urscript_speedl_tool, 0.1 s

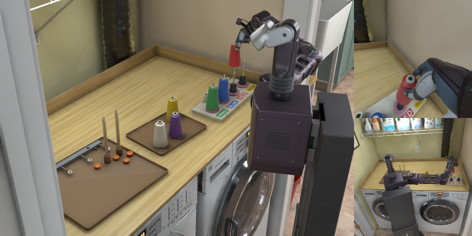R 249 812 1920, -42 91 4, 7 -2 100, 20, tips 11 16 104, 12 60 105, 5 37 53, -8 36 47, -18 35 42. Base. Camera 1054, 0 52 85, 100 0 0

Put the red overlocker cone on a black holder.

speedl(in_tool([-0.022, 0.000, 0.044, 0.00, 0.00, 0.00]), a=5)
rq_move(239)
set_thumb([0.000, 0.000, 0.000])
set_index([0.000, 0.000, 0.000])
set_middle([0.000, 0.000, 0.000])
set_ring([0.000, 0.000, 0.000])
set_little([0.000, 0.000, 0.000])
set_base([0.000, 0.000, 0.00])
